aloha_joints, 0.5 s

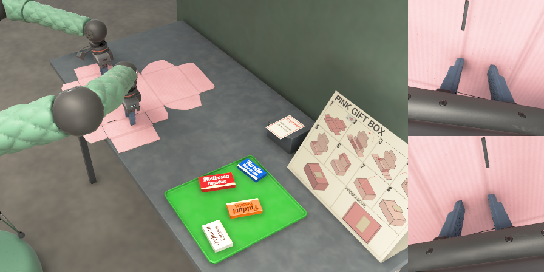R joints 113 29 -123 103 -72 60 -117, 765 -55 17, 0 9 -100, -1 100 9, 39. L joints 88 53 -90 107 91 -84 55, 762 249 17, 1 -9 -100, -1 100 -9, 40. Torso joints 504. Base. Camera 438 -1348 1077, 33 67 -66, 90 -45 -1
[1.539, 0.917, -1.570, 1.862, 1.585, -1.471, 0.954, 0.36, 1.979, 0.501, -2.151, 1.801, -1.248, 1.056, -2.036, 0.36, 0.504, 0.000, 0.000, 0.000]

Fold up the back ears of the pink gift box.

[1.529, 0.872, -1.568, 1.816, 1.585, -1.467, 0.952, 0.37, 1.961, 0.518, -2.151, 1.765, -1.242, 1.067, -2.086, 0.37, 0.503, 0.000, 0.000, 0.001]
